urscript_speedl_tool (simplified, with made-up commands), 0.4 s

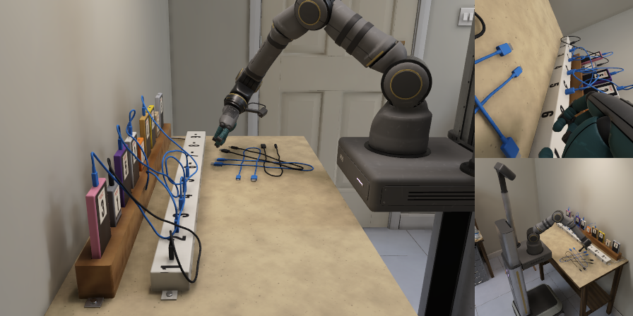R -49 367 1154, -40 92 -4, -20 -13 -97, 13, tips 14 21 90, 14 58 92, 6 36 62. Base. Camera 1243, 0 33 95, 100 -1 0

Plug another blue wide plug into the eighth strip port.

speedl(in_tool([0.012, -0.004, 0.032, 0.05, 0.02, -0.15]), a=5)
rq_move(212)
set_thumb([0.000, 0.000, 0.000])
set_index([0.000, 0.000, 0.000])
set_middle([0.000, 0.000, 0.000])
set_base([0.000, 0.000, 0.000])
